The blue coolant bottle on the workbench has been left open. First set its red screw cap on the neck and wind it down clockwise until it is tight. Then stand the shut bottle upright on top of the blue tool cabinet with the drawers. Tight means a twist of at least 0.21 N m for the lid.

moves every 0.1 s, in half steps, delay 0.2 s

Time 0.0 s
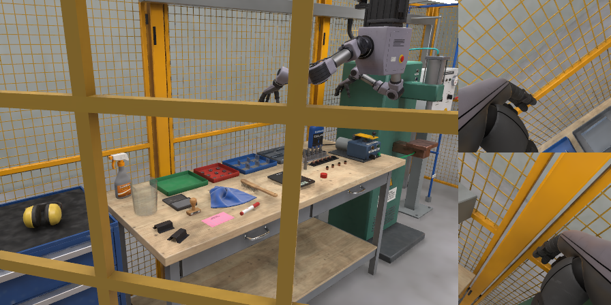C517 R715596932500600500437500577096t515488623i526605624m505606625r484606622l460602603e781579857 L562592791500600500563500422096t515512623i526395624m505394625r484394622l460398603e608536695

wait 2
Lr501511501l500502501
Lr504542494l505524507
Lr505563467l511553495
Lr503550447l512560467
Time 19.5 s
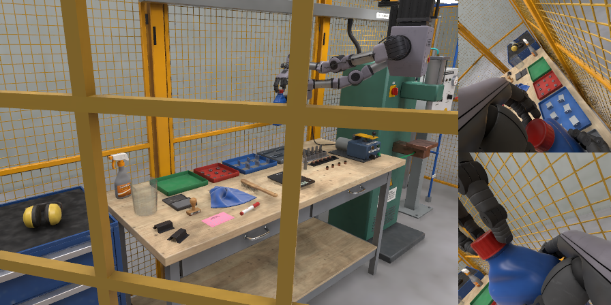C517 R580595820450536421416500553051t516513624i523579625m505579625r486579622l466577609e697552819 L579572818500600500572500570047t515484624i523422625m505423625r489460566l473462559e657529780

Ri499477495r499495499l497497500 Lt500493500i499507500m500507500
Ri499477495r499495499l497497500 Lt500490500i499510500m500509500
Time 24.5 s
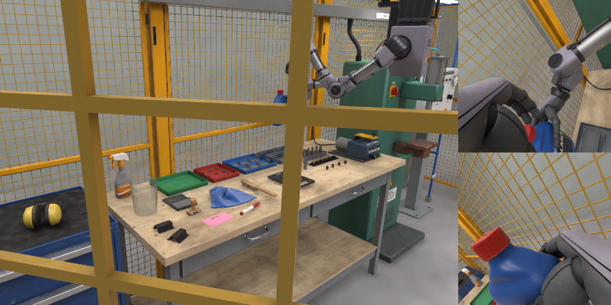C517 R580595820450536421415500553051t515513624i523579626m505579625r486579622l465578609e697552819 L596554796496599511497511401049t515485624i523422625m505421625r489460566l473462559e648563742

Ri499479496r499495500l496495501 L501500497
Ri499478496m500487497r499495500l496495500
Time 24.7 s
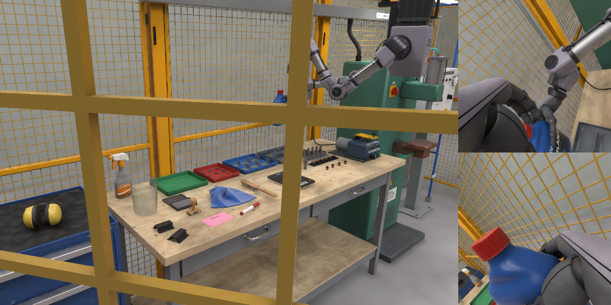C517 R580595820450536421415500553051t515513624i523579626m505579625r486579621l465578609e697552819 L598554794496599511497511401049t515485624i523422625m505421625r489460566l473462559e649564740

Ri499478496r499495500l496497500
Ri499478496r499495499l496497500
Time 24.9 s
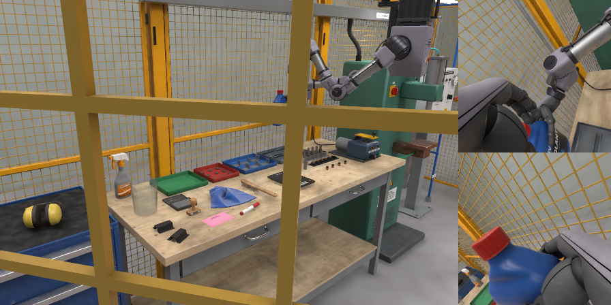C517 R580595820450536421415500553051t515513624i523579626m505579625r486579621l466578609e697552819 L599554794496599511497511401049t515485624i523422625m505421625r489460566l473462559e649564740

Ri499478495r499495499l496496500
Ri499478495r499495499l496496500 B502503501
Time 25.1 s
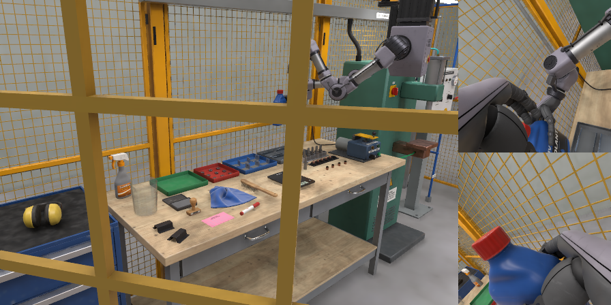C517 R580595820450536421416500553051t516513624i523579626m505579625r486579622l466578609e697552819 L599554794496599511497511401049t515485624i523422625m505421625r489460566l473462559e649564740

Ri499478495r499495499l496496500 B506509504
Ri499478496r499495499l496495500 B510517507
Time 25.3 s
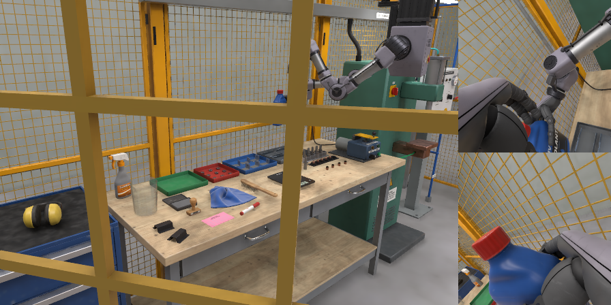C517 R580595820450536421416500553051t516513624i523579626m505579625r486579622l465578609e697552819 L599554794496599511497511401049t515485624i523422625m505421625r489460566l473462559e649564740

Ri499478496r499495499l496495500 B514524510
Ri499478496r499495500l496495500 B517530512
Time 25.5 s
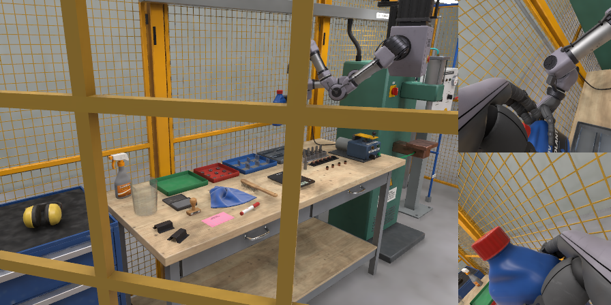C517 R578596819450536421415500553051t515513624i523579625m505579625r486579622l466578609e695552818 L597554793496599511498511401049t515485624i523422625m505421625r489460566l473462559e647564739

Ri499478495r499495500l496495501 B521536515
Ri499478495r499495500l496495501 B524541517
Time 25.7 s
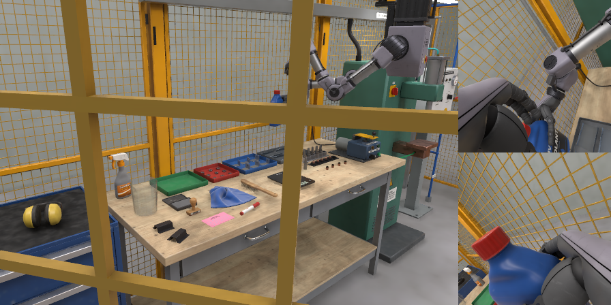C517 R572595814452536420415500552051t516513624i523579626m505579625r486579621l466577609e689552815 L592554788496599511499511401049t515485624i523422625m505421625r489460566l473462559e643564735

Ri499478495r499495499l496495500 B526547519
Ri500478496r499495499l496497500 B529552521
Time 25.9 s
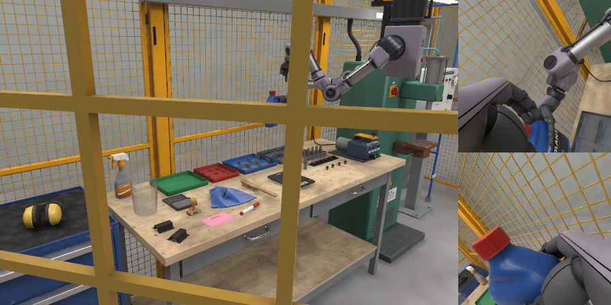C517 R564595807453536419414500550051t516513624i523579626m505579625r486579622l466577609e681552810 L584554781496599511501511401049t515485624i523422625m505421625r489460566l473462559e636564729

Ri500478496r499495499l496497500 B532556523
Ri500478496r499495499l496496500 B533559525
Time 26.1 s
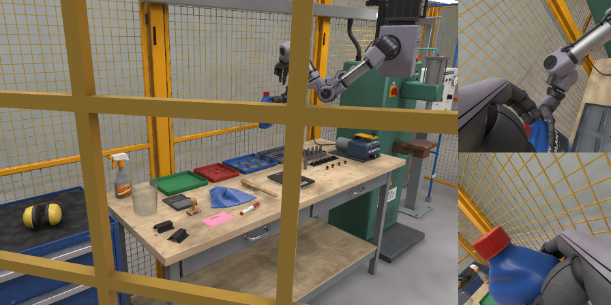C517 R553595797455536418412500548051t516513624i523579625m505579625r486579622l466577609e670552804 L573554772496599511504511401049t515485624i523422625m505421625r489460566l473462559e627564722

Ri500478496r499495499l496496500 B535562526
Rt504544485i500478495r499495499l496496500 B536565527
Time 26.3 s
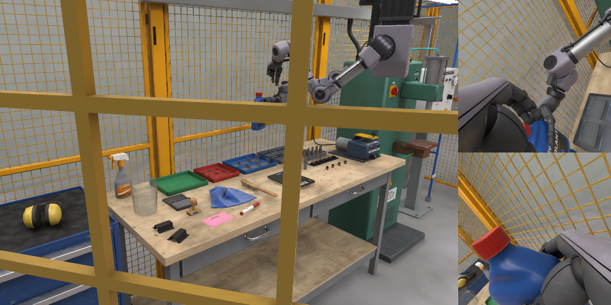C517 R540595785458536417411500545051t516513624i523579626m505579625r486579622l466578609e656552795 L561554761495599511507511401049t515485624i523422625m505421625r489460566l473462559e616564712

Ri500478495r499495500l496495500 B537566527
Ri500478496r499495500l496495500 B537566527
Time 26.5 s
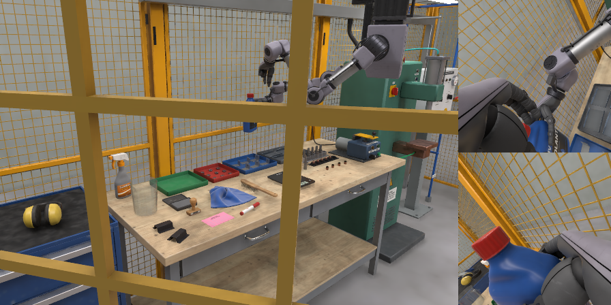C517 R526595771461536415409500542051t516513624i523579626m505579625r486579621l466577609e642552786 L548554747495599511511511401049t515485624i523422625m505421625r489460566l473462559e605564701

Ri500479496r499495500l496495500 B536565526
R499498503500502500500i500479496r499495499l496495501 B536566527
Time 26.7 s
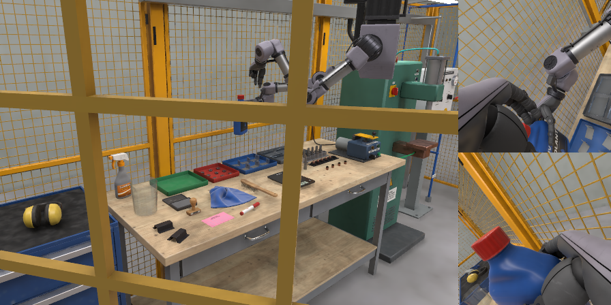C517 R511595755465536414407500538051t515513624i523579625m505579625r486579621l466578609e626552774 L534554732494599511515511402049t515485624i523422625m505421625r489460566l473462559e593564688

R496494498i500479496r499495499l496495501 B535563526
Ri500478496r499495499l496495500 B534560525
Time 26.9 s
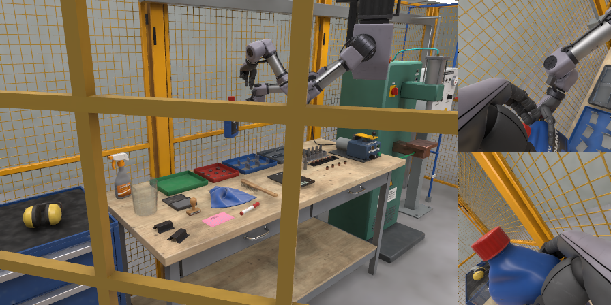C517 R497596739468536413406500534051t515513624i523579626m505579625r486579622l466578609e612552763 L521554718494599510518511402049t515485624i523422625m505421625r489460566l473462559e582564675

Ri500479496r499495499l496497500 B532556523
Ri500479496r499495499l496496500 B530554522
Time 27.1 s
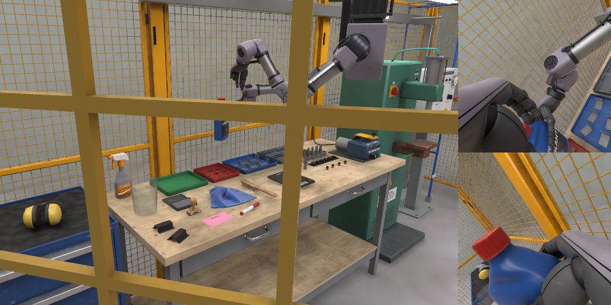C517 R484595722471536411405500531051t515513624i523579626m505579625r486579622l465578609e598552750 L509554702494599510522511403049t515485624i523422625m505421625r489460566l473462559e571564662

Ri500479496r499495500l496495500 B527549520
Ri500479496r499495500l496495500 B524543518
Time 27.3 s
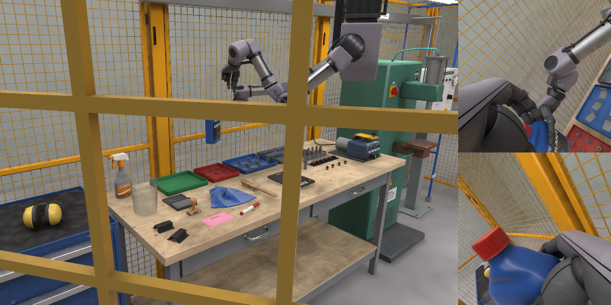C517 R473595708474536411404500528051t515513624i523579626m505579625r486579622l465578609e586553739 L499554688493599510525511404049t515485624i523422625m505421625r489460566l473462559e562564650

Ri500478496r499495499l496495500 B522538516
Rt506544485i500479496r499495499l496495500 B518531513
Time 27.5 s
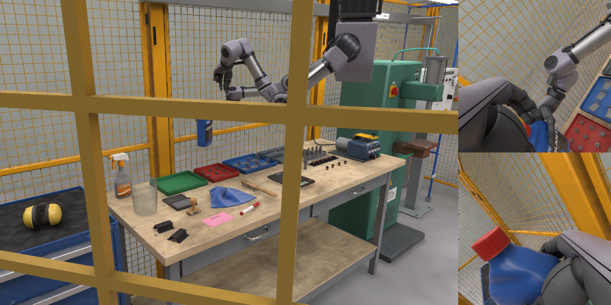C517 R464595694476536410403500525051t515513624i523579626m505579625r486580622l465578609e576553729 L490554675493599510528511405049t515485624i523422625m505421625r489460566l473462559e555564639

Ri500479496r499495499l496495500 B515525511
Ri500479496r499495500l496495501 B511519508
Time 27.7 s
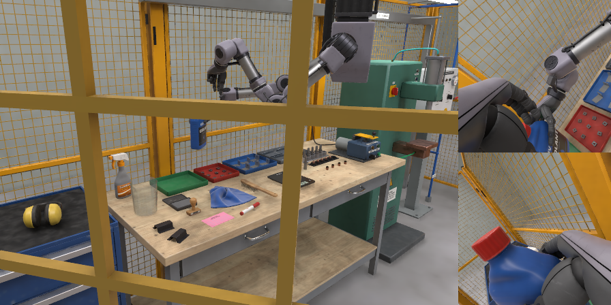C517 R457595683478536409403500523051t515513624i523579626m505579625r486579622l465578609e568553721 L484554665493599509531511405049t515485624i523422625m505421625r489460566l473462559e549564631

Ri500478496r499495500l496495501 B507512505
Ri500478496r499495499l496495500
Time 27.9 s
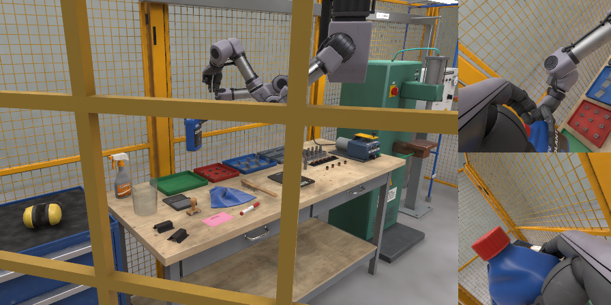C517 R452595676480536409402500521051t515513624i523579626m505579625r486579621l466578609e563553715 L479554658493599509532511406049t515485624i523422625m505421625r489460566l473462559e545564625

Rt505544485i500478496r499495499l495497500 B503503502
Ri500478496r499495499l495497500 B508506503
